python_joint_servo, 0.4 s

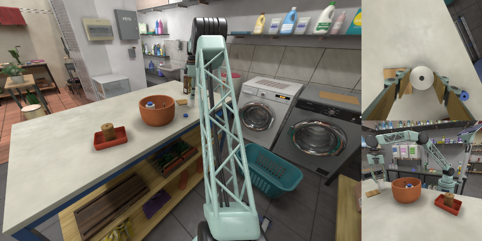R joints 43 47 58 0 75 -97, 740 -664 102, 0 0 -100, -81 58 0, 60. Torso joints 144. Camera 44 147 527, 60 -59 -53, -70 -71 0
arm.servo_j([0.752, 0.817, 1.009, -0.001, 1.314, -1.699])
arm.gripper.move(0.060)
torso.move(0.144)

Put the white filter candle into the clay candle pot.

arm.servo_j([0.723, 0.749, 1.032, -0.001, 1.360, -1.671])
arm.gripper.move(0.053)
